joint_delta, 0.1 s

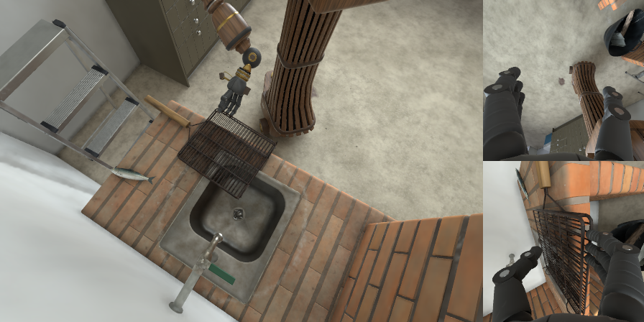R joints -54 56 122 150 67 113, 303 -555 53, 54 -65 -53, -34 41 -85, 71, tips 0 -45 145, 23 43 147, 0 43 147, -23 43 146. L joints -3 147 115 -36 67 -76, 434 371 471, 0 0 -100, 0 -100 0, 126, tips 0 76 145, 23 -74 147, 0 -74 147, -23 -74 147. Torso joints 904. Camera 813 -616 874, -31 9 -95, 25 97 0

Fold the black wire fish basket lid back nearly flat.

R517451485452487477500t500500500i500501500m500501500r500501500 L498503499503499499500
